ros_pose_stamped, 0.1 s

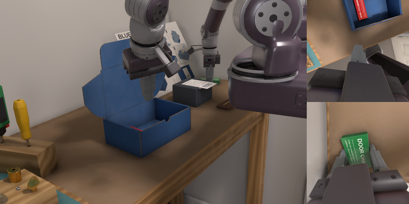R 425 -562 867, 1 -8 -100, -27 96 -8, 55. L 312 200 1058, 24 -34 -91, -65 -75 11, 0. Base. Camera -53 818 1300, 46 -82 -35, -88 -48 -5
right_pose: {position: {x: 0.4250, y: -0.5617, z: 0.8670}, orientation: {x: -0.136, y: 0.990, z: -0.039, w: 0.001}}
right_gripper: {position: 0.0553}
left_pose: {position: {x: 0.3121, y: 0.1996, z: 1.0578}, orientation: {x: 0.920, y: -0.330, z: 0.176, w: 0.121}}
left_gripper: {position: 0.0000}
base: {forward: 0.0000, left: 0.0000, turn_left: 0.000}

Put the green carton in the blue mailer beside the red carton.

right_pose: {position: {x: 0.4254, y: -0.5619, z: 0.8905}, orientation: {x: -0.136, y: 0.990, z: -0.040, w: 0.001}}
right_gripper: {position: 0.0527}
left_pose: {position: {x: 0.3122, y: 0.1995, z: 1.0578}, orientation: {x: 0.920, y: -0.330, z: 0.176, w: 0.122}}
